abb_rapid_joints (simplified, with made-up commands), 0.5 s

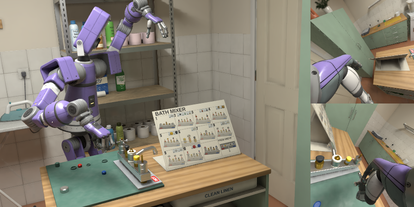R joints 30 57 -6 96 58 -71 2, 481 -405 166, 0 0 -100, 99 13 0, 8, tips 18 30 106, 18 63 108, 6 45 66, -10 42 59. L joints 15 133 35 96 125 -82 28, 348 279 616, 0 0 -100, -100 0 0, 96, tips 15 12 123, 21 -106 124, 4 -106 125, -13 -107 122. Torso joints 528. Base. Camera 1436 -1414 704, -54 81 -24, 84 54 -7
T_ROB_R: MoveAbsJ [29.6,56.7,-5.8,96.4,58.2,-70.9,1.7], v10, fine, tool0;
T_ROB_R: g_MoveTo 8.5;
T_ROB_R: Set_thumb [17.7,30.1,106.4];
T_ROB_R: Set_index [17.9,62.5,108.4];
T_ROB_R: Set_middle [6.4,44.6,66.1];
T_ROB_R: Set_ring [-9.9,41.8,59.0];
T_ROB_L: MoveAbsJ [15.2,133.3,35.2,95.7,125.2,-82.3,28.0], v10, fine, tool0;
T_ROB_L: g_MoveTo 96.0;
T_ROB_L: Set_thumb [15.0,12.0,123.1];
T_ROB_L: Set_index [21.1,-105.7,124.2];
T_ROB_L: Set_middle [4.0,-106.2,125.3];
T_ROB_L: Set_ring [-12.6,-106.9,121.5];
Set_torso [527.9];
Set_base [0.0,0.0,0.0];

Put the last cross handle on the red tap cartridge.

T_ROB_R: MoveAbsJ [54.8,41.4,-20.4,72.2,51.9,-71.3,-9.3], v300, fine, tool0;
T_ROB_R: g_MoveTo 0.0;
T_ROB_R: Set_thumb [17.7,33.1,104.4];
T_ROB_R: Set_index [19.1,55.5,105.5];
T_ROB_R: Set_middle [6.4,44.9,64.4];
T_ROB_R: Set_ring [-9.9,42.2,57.5];
T_ROB_L: MoveAbsJ [15.3,133.3,35.2,95.7,125.2,-82.3,28.0], v10, fine, tool0;
Set_base [0.1,0.1,0.0];
